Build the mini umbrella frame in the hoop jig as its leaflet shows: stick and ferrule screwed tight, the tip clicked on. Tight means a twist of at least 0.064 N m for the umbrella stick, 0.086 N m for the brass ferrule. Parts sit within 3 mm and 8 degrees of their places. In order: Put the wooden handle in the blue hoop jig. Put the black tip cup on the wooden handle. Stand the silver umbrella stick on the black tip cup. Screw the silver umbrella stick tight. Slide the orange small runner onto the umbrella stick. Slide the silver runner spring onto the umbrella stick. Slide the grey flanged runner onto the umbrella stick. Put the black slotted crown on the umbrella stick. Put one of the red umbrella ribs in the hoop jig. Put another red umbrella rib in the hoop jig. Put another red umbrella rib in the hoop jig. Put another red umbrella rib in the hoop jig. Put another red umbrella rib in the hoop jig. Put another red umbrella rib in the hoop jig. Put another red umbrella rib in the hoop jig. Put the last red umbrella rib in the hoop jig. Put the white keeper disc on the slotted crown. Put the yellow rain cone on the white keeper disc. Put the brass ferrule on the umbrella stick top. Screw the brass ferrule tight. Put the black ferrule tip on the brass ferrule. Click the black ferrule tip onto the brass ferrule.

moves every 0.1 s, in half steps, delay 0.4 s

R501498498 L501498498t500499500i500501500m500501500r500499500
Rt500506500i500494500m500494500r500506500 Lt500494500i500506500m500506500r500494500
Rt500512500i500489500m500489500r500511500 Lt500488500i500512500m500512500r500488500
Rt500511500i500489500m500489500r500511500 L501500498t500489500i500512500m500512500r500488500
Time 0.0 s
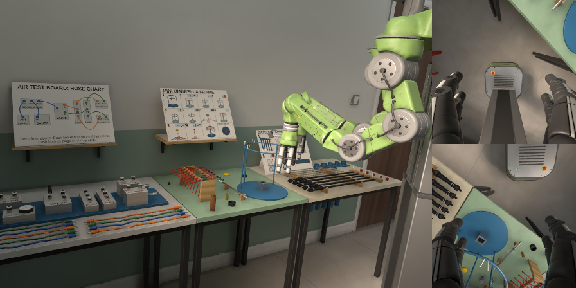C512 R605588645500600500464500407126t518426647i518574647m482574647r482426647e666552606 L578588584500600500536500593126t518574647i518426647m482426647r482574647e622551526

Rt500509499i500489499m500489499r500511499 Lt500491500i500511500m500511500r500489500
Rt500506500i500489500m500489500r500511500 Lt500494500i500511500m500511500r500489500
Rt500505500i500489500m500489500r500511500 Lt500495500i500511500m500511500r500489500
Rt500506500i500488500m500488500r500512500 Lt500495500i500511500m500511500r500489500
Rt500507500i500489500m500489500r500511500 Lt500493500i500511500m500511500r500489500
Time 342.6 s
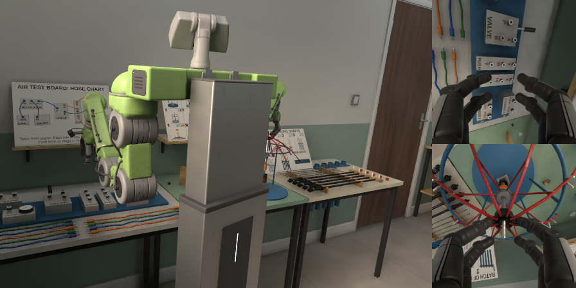C512 R575576693496596529401500488033t518477647i518525647m482524647r482476647e545556616 L374593588479593531448463577040t518528647i518472646m482472647r482528646e421585520

Ri500488496m500494498r500506498
Rt500506498i500493498m500503501r500498501
Rt500506499m500504502
hold
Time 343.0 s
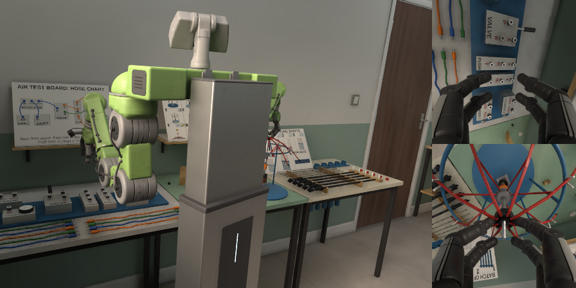C512 R575576693496596529401500488029t518478647i518523646m482517645r482483645e545556616 L374593588479593531448463577040t518528647i518472646m482472647r482528646e421585520

hold
R499498496500496500500
R499498496500490500500t500505498i500493499m500501500r500498501
R499496496501486498500i500494499m500502500
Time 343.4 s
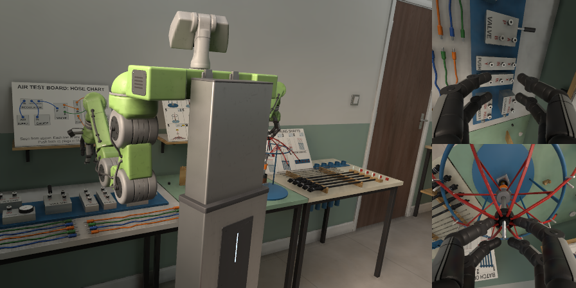C512 R575576693496596529401500488029t518478647i518524646m482513643r482487644e545556616 L374593588479593531448463577040t518528647i518472646m482472647r482528646e421585520

R497496495500486500500
R497498495502488501500i500493498
Ri500492498
R501498498500498500500i500491498m500499500r500501500
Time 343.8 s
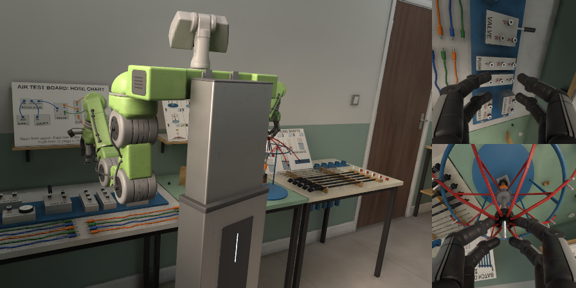C512 R575576693495596529401500484029t518478647i518524646m482515645r482485645e545556616 L374593588479593531448463577040t518528647i518472646m482472647r482528646e421585520

hold
hold
Rm500499500
Rt500503499i500496499
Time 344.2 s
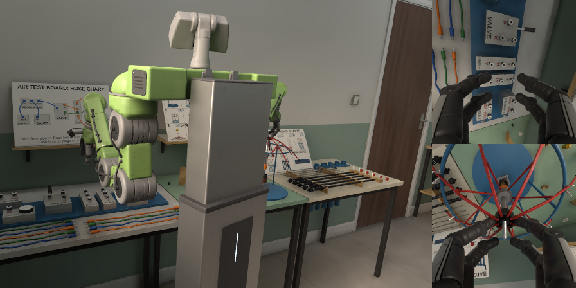C512 R574576692493595529403500477030t518479647i518524647m482517645r482484645e546555616 L374593588479593531448463577040t518528647i518472646m482472647r482528646e421585520

R499496496t500501500i500501500m500501500
Rt500499500m500502500r500499500
Rt500498500i500502500m500503500r500497500
Rt500497500i500502500m500503500r500496500
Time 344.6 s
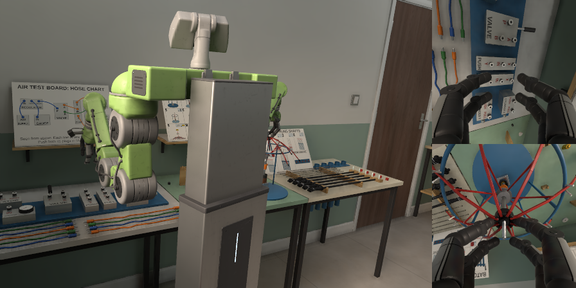C512 R574576693493596529403500476030t518478647i518524647m482516645r482485645e546555616 L374593588479593531448463577040t518528647i518472646m482472647r482528646e421585520

Rt500497500i500503500m500504500r500496500
Rt500494500i500506500m500509501r500489501
Ri500504500m500509501r500490501
Ri500502500m500508502r500491501
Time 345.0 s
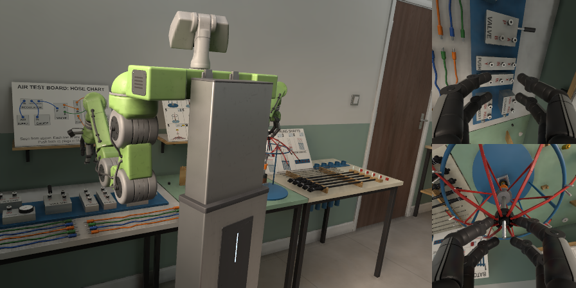C512 R574576693493596529403500476033t518476647i518526647m482518645r482483645e546555616 L374593588479593531448463577040t518528647i518472646m482472647r482528646e421585520

hold
hold
hold
Rm500501500
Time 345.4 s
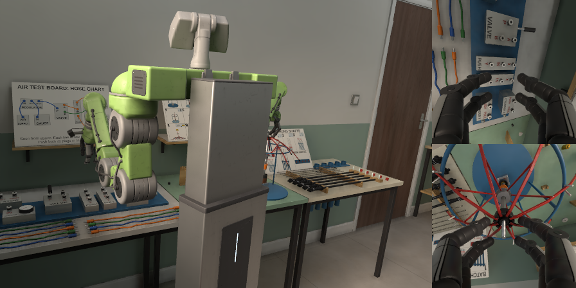C512 R574576693493596529403500476044t518471647i518531647m482526646r482474646e546555616 L374593588479593531448463577040t518528647i518472646m482472647r482528646e421585520

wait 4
R501494496
R501490496
R499486498
R499480498
R499472496
R501472496
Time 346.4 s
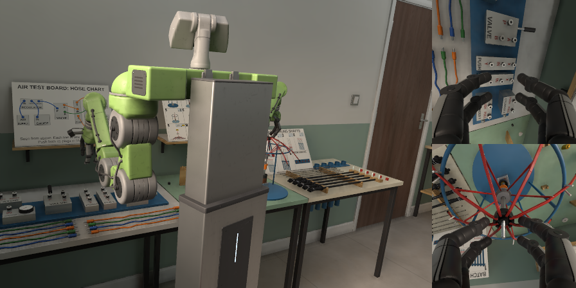C512 R574576693493596529403500476045t518470647i518531647m482530647r482471646e546554616 L374593588479593531448463577040t518528647i518472646m482472647r482528646e421585520

R501474496
R499482496
hold
hold
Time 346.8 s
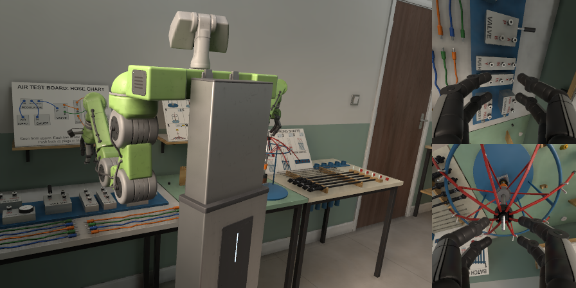C512 R574572693493596529403500476045t518470647i518531647m482530647r482471646e546551616 L374593588479593531448463577040t518528647i518472646m482472647r482528646e421585520

hold
Rt500498500i500502500m500502500r500497501
Rt500487503i500512503m500513503r500487503
Rt500472503i500528503m500528503r500471503
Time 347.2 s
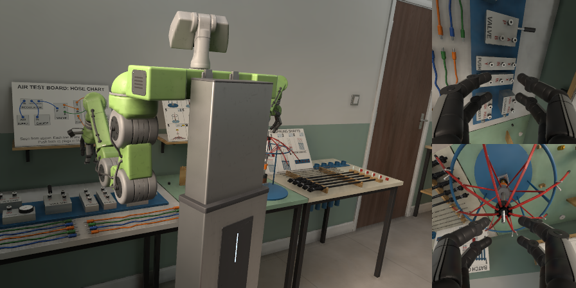C512 R574569692493596529403500476045t518470647i518531647m482530647r482471646e546548617 L374593588479593531448463577040t518528647i518472646m482472647r482528646e421585520

Rt500465501i500537500m500538500r500462500
Rt500471497i500532497m500532497r500468497
Rt500482496i500519496
Rt500490498
Rt500495499
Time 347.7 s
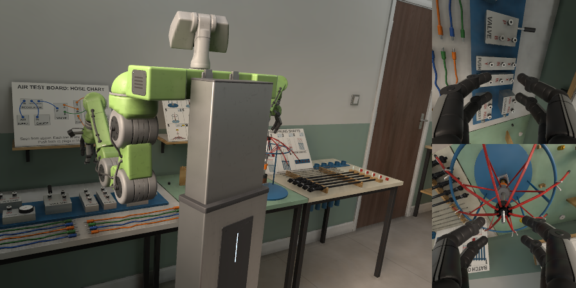C512 R574569692493596529403500476069t518457650i518542650m482542650r482458649e546548617 L374593588479593531448463577040t518528647i518472646m482472647r482528646e421585520

Rt500499500
Rt500501500
R506494491499498496500t500507500i500494500m500495500r500506500
R519486482497494489500t500512500i500489500m500489500r500511500
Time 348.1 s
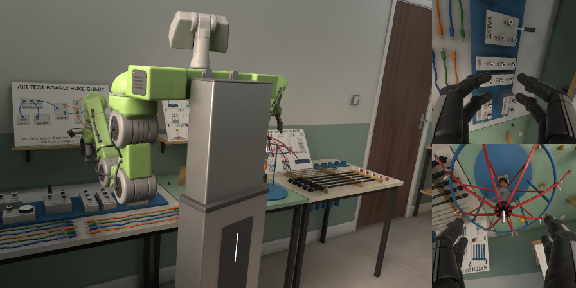C512 R574569692493596529403500476126t518427647i518573647m482573647r482427647e546548617 L374593588479593531448463577040t518528647i518472646m482472647r482528646e421585520

R537474468493488480500t500511500i500488500m500489500r500512500
R556460451490480468500t500509499i500489499m500490499r500511499
R567452439488474460500t500506500i500489500m500490500r500511500e497470479
R573450434484474457500t500506500i500489500m500490500r500511500e499480481
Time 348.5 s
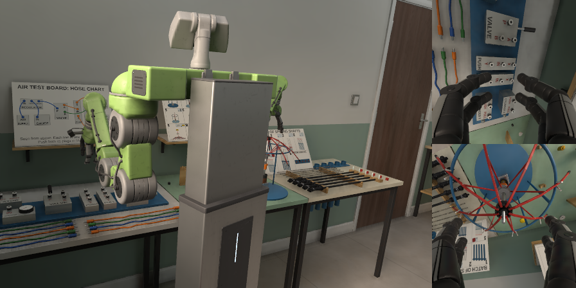C512 R575569692494596528403501476126t518427647i518573647m482572647r482428647e546548616 L374593588479593531448463577040t518528647i518472646m482472647r482528646e421585520

R577452433481474460500t500506500i500488500m500489500r500512500e504482485 Le499502502
R579450434480476464500t500507500i500488498m500489500r500512497e510486484
R579450434479478468500t500508500i500488493m500489496r500512493e514488487
R577452435479480470500t500508500i500487487m500489491r500513486e515490489
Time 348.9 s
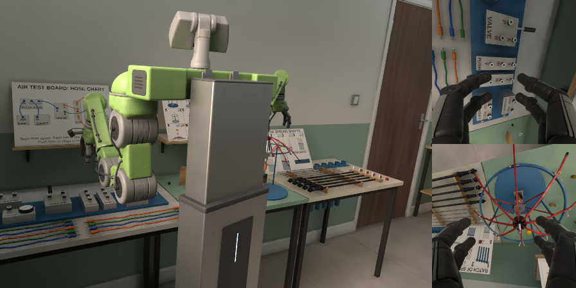C512 R586562683511597523409519463101t518441647i518557647m482558647r482443647e546542613 L374593588479593531448463577040t518528647i518472646m482472647r482528646e421585520

R564458444480482474500t500508498i500489486m500488485r500510487
R546470458485488479500t500509494i500497493m500491487r500503493
R527480474489494487500t500509491i500498496m500496493r500502496
Rt500510488m500499497
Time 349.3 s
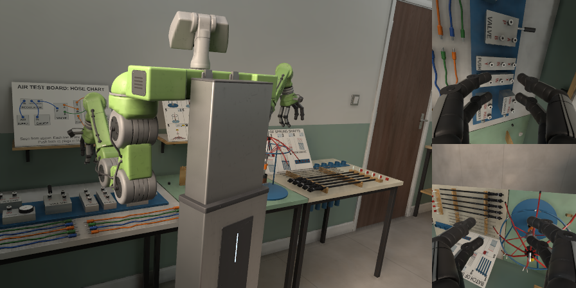C512 R603552670533593514425535444078t518449647i518542644m482545646r482458644e548539609 L374593588479593531448463577040t518528647i518472646m482472647r482528646e420585520

R503496495t500504493
Rt500502495
Rt500502497
Rt500503499i500499500m500498500r500501500
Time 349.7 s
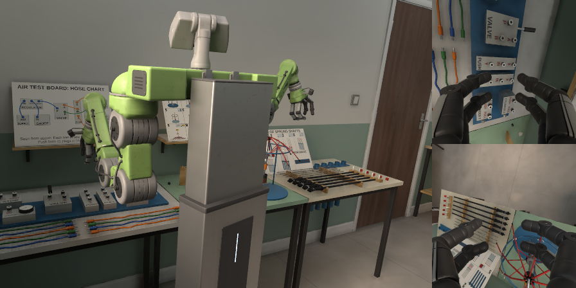C512 R614545661545589507436537433057t518460641i518533632m482532631r482467632e549537607 L374593588479593531448463577040t518528647i518472646m482472647r482528646e420585520

Rt500500501i500500499m500499500r500499500 B500501501
Rt500501500r500501500 B503508511
Rt500501498m500501500r500499500 B508521528
B511531542
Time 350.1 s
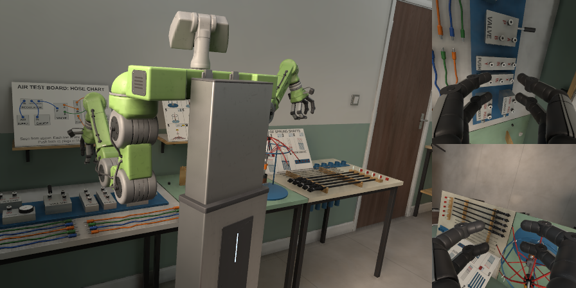C512 R614545661545589506436537433050t518466633i518531631m482532631r482469630e549536607 L374593588479593531448463577040t518528647i518472646m482472647r482528646e420585520

B511533544
B509525534
B506513517
B510505512
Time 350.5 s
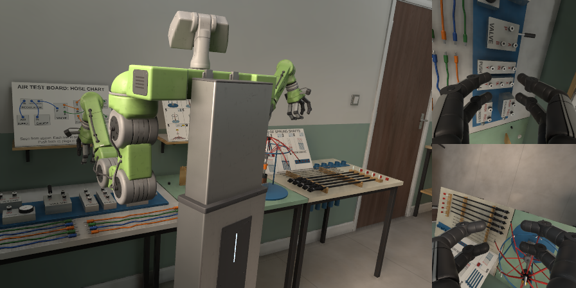C512 R607546664544589508438537430048t518468632i518531630m482531631r482469630e542536608 L370593583477593530446462575040t518528647i518472646m482472647r482528646e416585516

B522506520
B535510533
B542513538
B540513536
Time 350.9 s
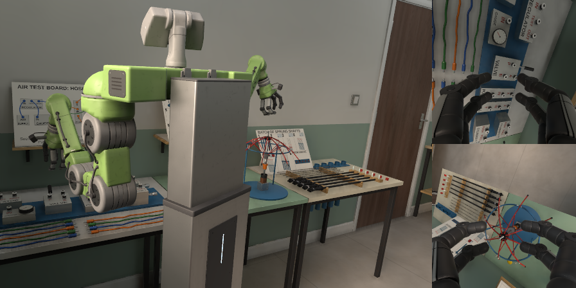C512 R576543667545588513446539425047t518468631i518531630m482532631r482468630e522536608 L348594564476593529438463569040t518528647i518472646m482472647r482528646e406585504

B529510527
B513505513
hold
hold
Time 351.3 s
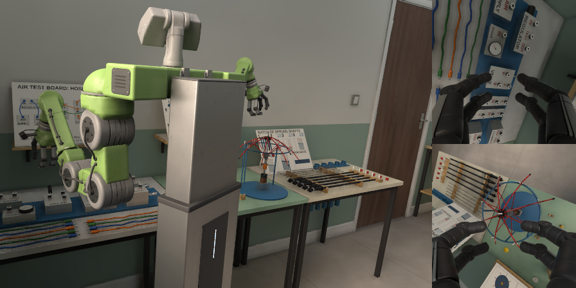C512 R555546682542589516452537421047t518468631i518531630m482532631r482468630e501536615 L336593560472593525433462564040t518528647i518472646m482472647r482528646e394585503

hold
hold
hold
hold
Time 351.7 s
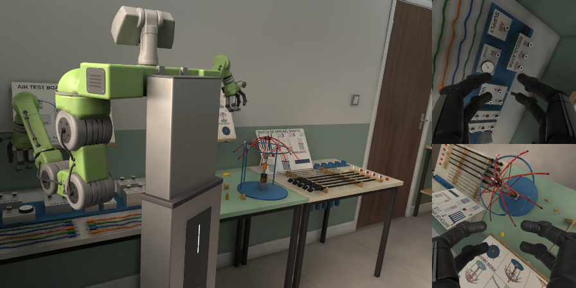C512 R535545687543589518456538418047t518468631i518531630m482532631r482468630e489536619 L323594555472593525430463560040t518528647i518472646m482472647r482528646e387585501

hold
hold
hold
hold
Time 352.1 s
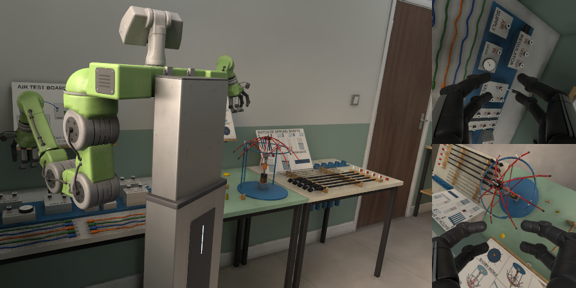C512 R537545687542589518456538418047t518468631i518531630m482532631r482468630e488536619 L324594555472593524430463561040t518528647i518472646m482472647r482528646e387585501

R478504494499498493500
R458512492497494485500
R433526489494488474500
R411536486491484463500
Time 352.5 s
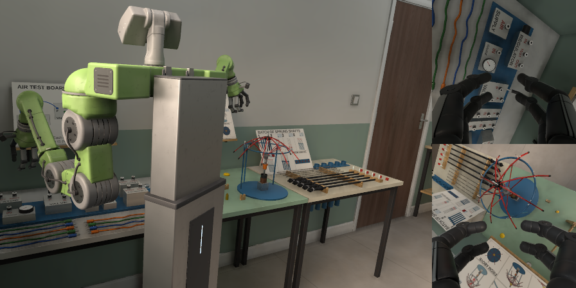C512 R538545687542589518456537418047t518468631i518531630m482532631r482468630e489536619 L325593555471593524430462561040t518528647i518472646m482472647r482528646e387585501

R399540484491482458500
R395540482492482457500
R395540479494480453500
R392540475497476452500
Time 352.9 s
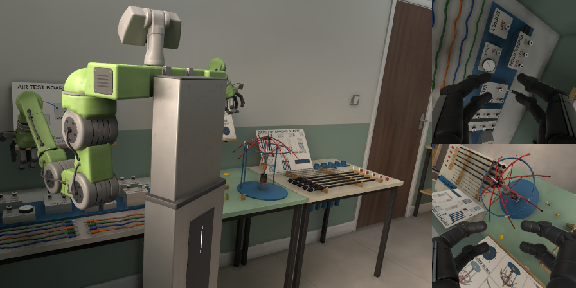C512 R529548686551584519464540416047t518468631i518531630m482532631r482468630e481543616 L324593555472593524430463561040t518528647i518472646m482472647r482528646e386585501

R392538471502472453500
R395536470504472452500
R397534467506474448500
R395534466507476447500
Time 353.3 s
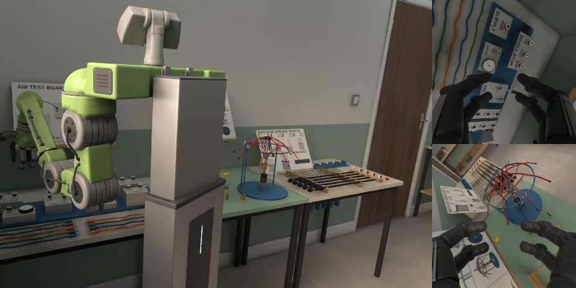C512 R508556683572565525490544411047t518468631i518531630m482532631r482468630e465561606 L324593555472593524430463561040t518528647i518472646m482472647r482528646e387585501

R394532463507478447500
R395530461508482445500
R399530463508484445500
R400534466508484449500
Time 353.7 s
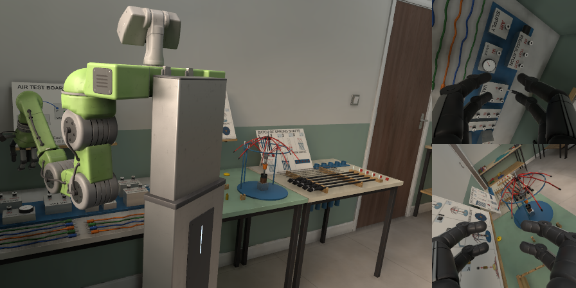C512 R486563678583536542525544414047t518468631i518531630m482532631r482468630e456581590 L324593555472593524430463561040t518528647i518472646m482472647r482528646e387585501

R407546477507484460500
R417560488502484471500
R433578501496486484500
R447592509489486491500
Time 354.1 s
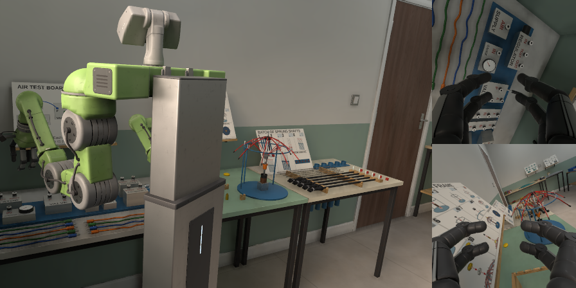C512 R464568671583501556552534422047t518468631i518531630m482532631r482468630e455591576 L324593555472593524430463561040t518528647i518472646m482472647r482528646e387585501

R458600513483486493500
R465602517481486494500
R475598527481488496500
R486592540482490499500
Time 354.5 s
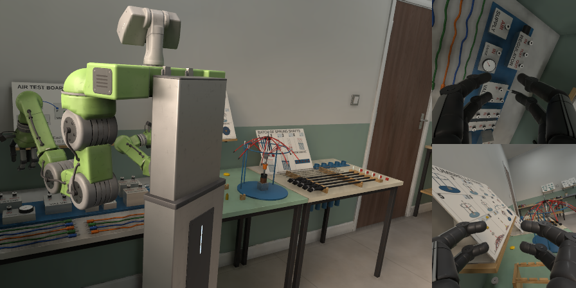C512 R446580668574483565567522429047t518468631i518531630m482532631r482468630e454597573 L324593555472593524430463561040t518528647i518472646m482472647r482528646e387585501

R504580558482492504500
R516570573482492508500
R526562584481492512500
R529558586480492514500
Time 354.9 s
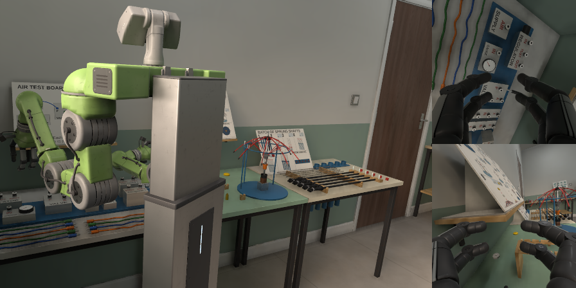C512 R438601673567488573574510434047t518468631i518531630m482532631r482468630e452601575 L324593555472593524430463561040t518528647i518472646m482472647r482528646e387585501

R532558585479494516500
R539560582479496516500
R545562574478498515500
R551566568475500516500
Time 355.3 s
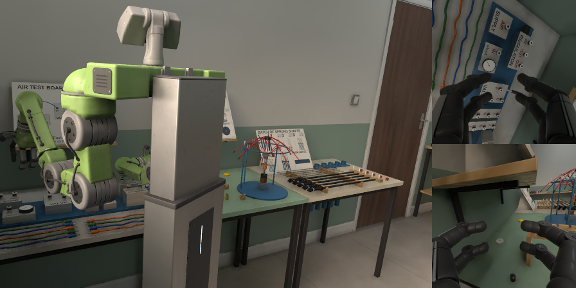C512 R440617688564499577577505436047t518468631i518531630m482532631r482468630e449602582 L324593555472593524430463561040t518528647i518472646m482472647r482528646e387585501

R554566563475502516500
R552562557478502515500
R543548545482502511500
R529532530488500509500
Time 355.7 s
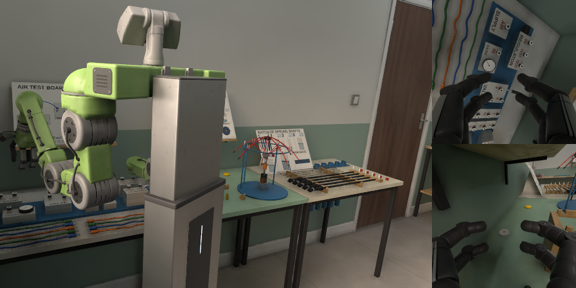C512 R447631705562517577577503437047t518468631i518531630m482532631r482468630e447601593 L324593555472593524430463561040t518528647i518472646m482472647r482528646e387585501

R515514513
hold
hold
Re501532494
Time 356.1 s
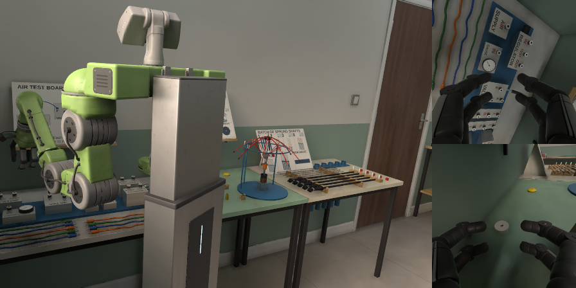C512 R457645717562534571575500434047t518468631i518531630m482532631r482468630e447598605 L324593555472593524430463561040t518528647i518472646m482472647r482528646e387585501

hold
hold
R509500512498500499500
R518502529
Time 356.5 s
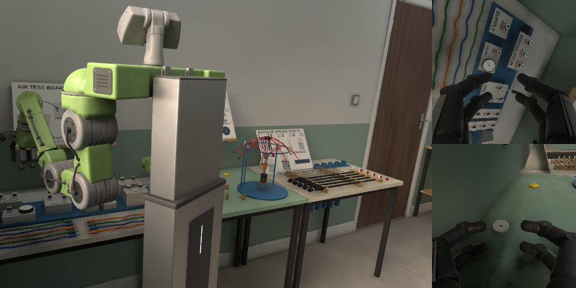C512 R459647719561537571576501435047t518468631i518531630m482532631r482468630e448598607 L324593555472593524430463561040t518528647i518472646m482472647r482528646e387585501

R526502540
R527504541499500502500
R523504532
R519504520
R511504509
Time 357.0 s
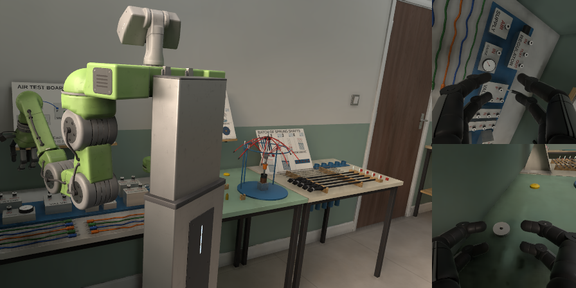C512 R461648722561537570576500435047t518468631i518531630m482532631r482468630e448596610 L324593555472593524430463561040t518528647i518472646m482472647r482528646e387585501

R505502503
hold
R501500498
Rt500502499i500498500m500497500r500502500
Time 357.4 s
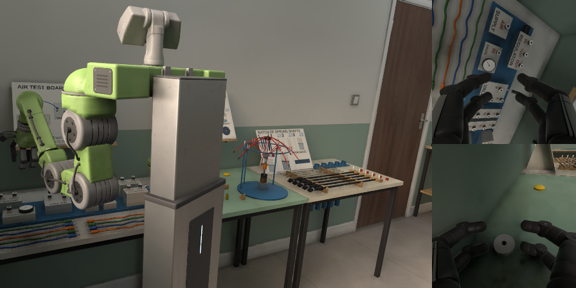C512 R466649729561538570575500434047t518468631i518531630m482532631r482468630e449594618 L324593555472593524430463561040t518528647i518472646m482472647r482528646e387585501

Rt500507499i500492500m500492500r500508500
Rt500501500i500498500m500497500r500502500
Rt500502499i500495499m500495499r500505499
Rt500503499i500495498m500494498r500506498
hold
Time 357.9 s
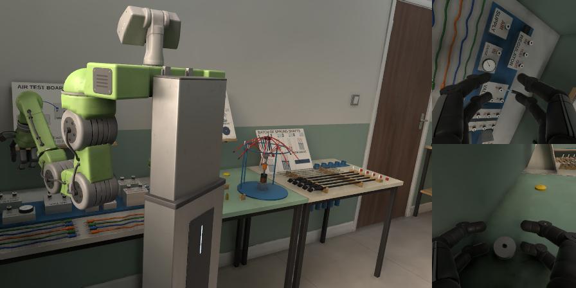C512 R466650730561538570576500435047t518469631i518531630m482532630r482469630e449593619 L324593555472593524430463561040t518528647i518472646m482472647r482528646e387585501

Ri500496499
Rt500502500i500497500m500496500r500504500
Rt500502500
Rt500502500i500498500m500496499r500504500
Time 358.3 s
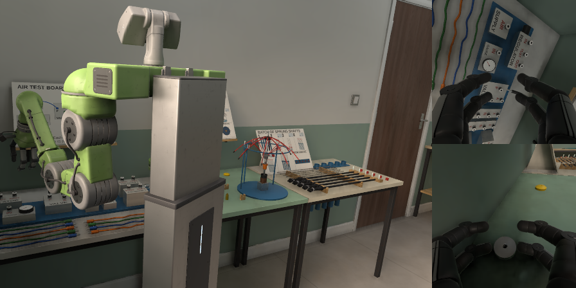C512 R466650730560538570576500435037t518473630i518525629m482526630r482474629e449593619 L324593555472593524430463561040t518528647i518472646m482472647r482528646e387585501

Rt500502500i500498500m500496499r500504499
hold
Rr500504499
hold
hold
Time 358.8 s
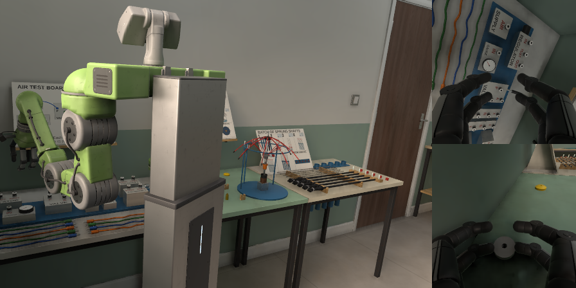C512 R466650730560538570576500435027t518477629i518520628m482523630r482477630e449593619 L324593555472593524430463561040t518528647i518472646m482472647r482528646e387585501

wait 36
R502494497
R502490497
R501482498m500496499
R501476498e501504494
hold
R501492498
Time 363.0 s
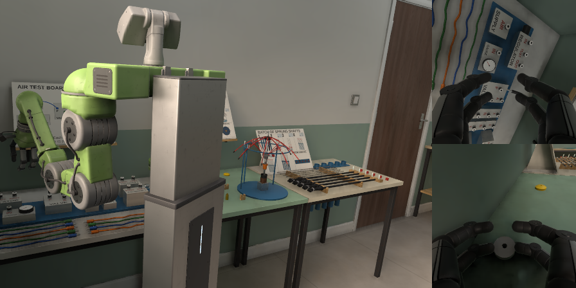C512 R466650730560538570576500435025t518478629i518519628m482523630r482477630e449593619 L324593555472593524430463561040t518528647i518472646m482472647r482528646e387585501

hold
hold
hold
R492494486
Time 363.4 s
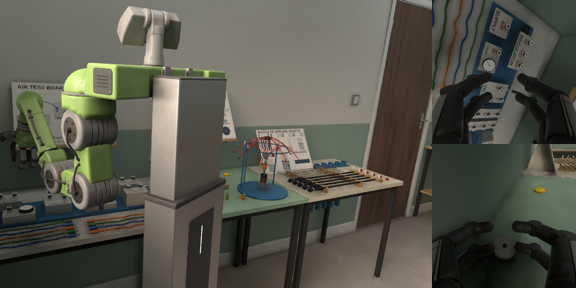C512 R466647730560538570576500435025t518478629i518519628m482523630r482477630e449594617 L324593555472593524430463561040t518528647i518472646m482472647r482528646e387585501

R482492476
R467490456
R455484442
R449476427503502499500
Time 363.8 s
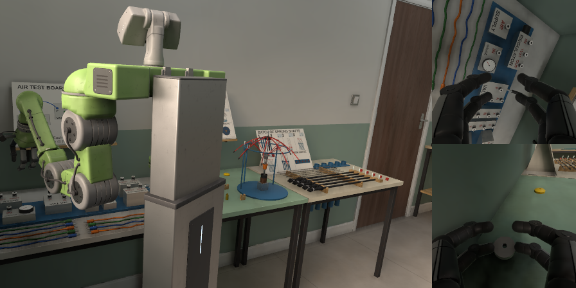C512 R466647730561538570576500435025t518478629i518519628m482523630r482477630e449594617 L324593555472593524430463561040t518528647i518472646m482472647r482528646e387585501

R448464422505502499500
R447458415506502497500
R452452411507502495500
R472450408510502494500
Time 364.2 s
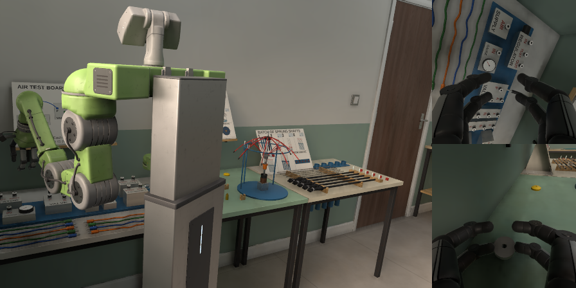C512 R459644720560538570576500435025t518478629i518519628m482523630r482477630e448597609 L324593555472593524430463561040t518528647i518472646m482472647r482528646e387585501

R492452408516504493500
R519452410520508489500
R542450414521514484500
R560450426516520484500
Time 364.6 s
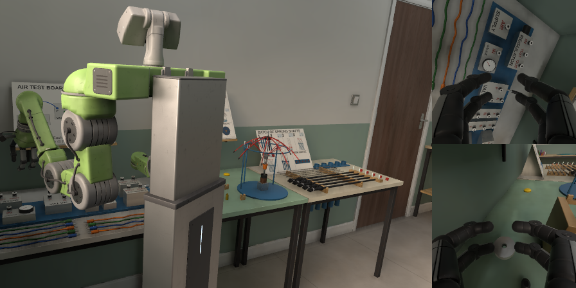C512 R448635703561534572576502435025t518478629i518519628m482523630r482477630e448600594 L324593555472593524430463561040t518528647i518472646m482472647r482528646e387585501

R571450439508528486500
R586452454497534494500
R596456465490538501500
R603456473486538508500
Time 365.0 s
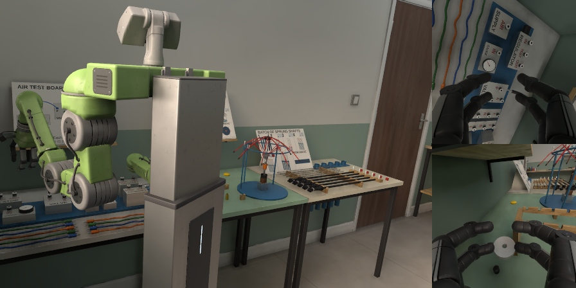C512 R453625684567520572572504431025t518478629i518519628m482523630r482477630e454602578 L324593555472593524430463561040t518528647i518472646m482472647r482528646e387585501

R603454480485534510500
R597442491487528511500
R592432500491520511500
R588422507494514510500e509482524
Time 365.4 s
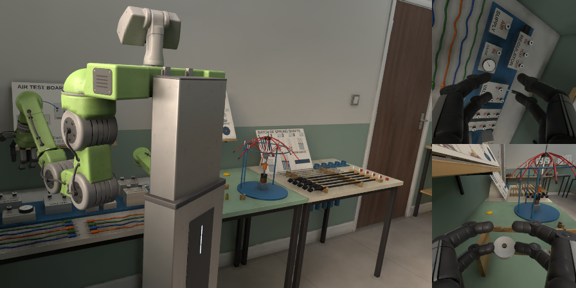C512 R469616676580519557558501418025t518478629i518519628m482523630r482477630e458600574 L324593555472593524430463561040t518528647i518472646m482472647r482528646e387585501

R584418511498510508500
R580416513499508506500
R580416513499508506500
R582416510500508504500
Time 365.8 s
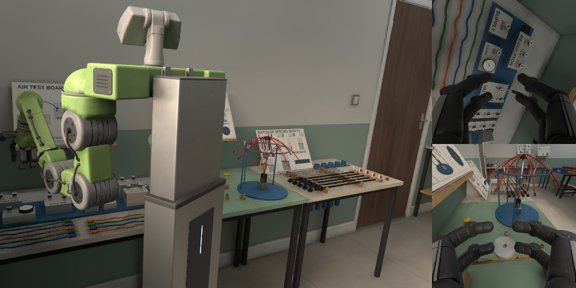C512 R492604674587531537540497409025t518478629i518519628m482523630r482477630e460595577 L324593555472593524430463561040t518528647i518472646m482472647r482528646e387585501

R583418508501508505500
R586422503501506503500
R588424499502504501500
R590426496503504499500
